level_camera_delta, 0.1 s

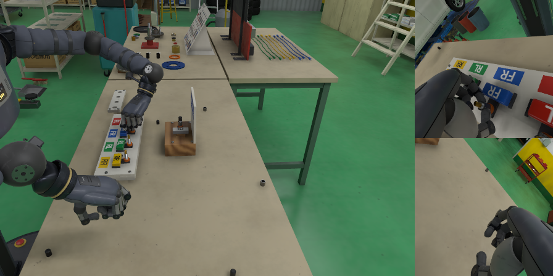R -195 497 473, 6 100 2, 87 -6 48, 15, tips 17 26 106, 17 68 108, 7 44 74, -10 40 66, -21 39 59. L -254 584 985, -3 100 -6, 52 7 85, 3, tips 19 -33 107, 18 -58 108, 6 -44 63, -10 -43 56, -22 -42 51. Base. Camera 621, 2 52 85, 100 -3 0

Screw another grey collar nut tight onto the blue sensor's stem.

R500500500500500500499t500499501i500500500m500500500r500500500l500500500 L499500500501522500497t500490496i502508496m500500500r500500500l500500500 B500500500
